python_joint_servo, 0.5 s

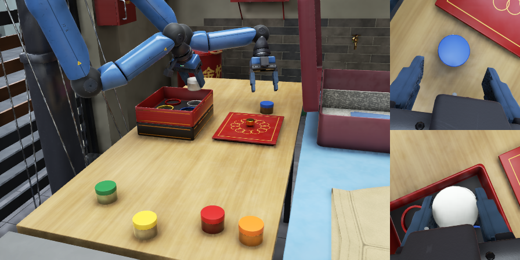R joints -46 9 108 16 -90 -28, 380 180 145, 11 51 -85, 98 -22 -1, 52. L joints 25 32 63 32 -96 -91, 616 340 89, 19 -49 -85, -93 -37 0, 78. Torso joints 711. Base. Camera 835 -1091 526, -31 86 -39, 94 33 -4
right.servo_j([-0.796, 0.162, 1.885, 0.284, -1.570, -0.487])
right.gripper.move(0.052)
left.servo_j([0.441, 0.562, 1.098, 0.554, -1.679, -1.580])
left.gripper.move(0.078)
torso.move(0.711)
base.move(0.000, 0.000, 0.000)

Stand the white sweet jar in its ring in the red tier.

right.servo_j([-0.790, 0.125, 1.777, 0.290, -1.435, -0.533])
right.gripper.move(0.042)
